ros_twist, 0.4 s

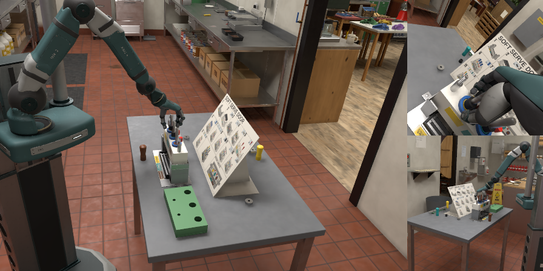R 226 502 1025, -1 2 -100, 36 93 2, 38, tips 15 20 125, 21 73 125, 4 73 125. Base. Camera 1157 -431 1714, -55 68 -49, 75 65 7

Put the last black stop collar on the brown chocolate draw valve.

twist: {linear: {x: 0.045, y: -0.035, z: 0.149}, angular: {x: 0.00, y: 0.00, z: -0.09}}
gripper: {position: 0.040}
thumb: {thumb_x: 0.000, thumb_y: -0.003, thumb_z: 0.000}
index: {index_x: 0.000, index_y: 0.003, index_z: 0.000}
middle: {middle_x: 0.000, middle_y: 0.000, middle_z: 0.000}
cmd_vel: {linear: {x: 0.000, y: 0.000}, angular: {z: 0.000}}
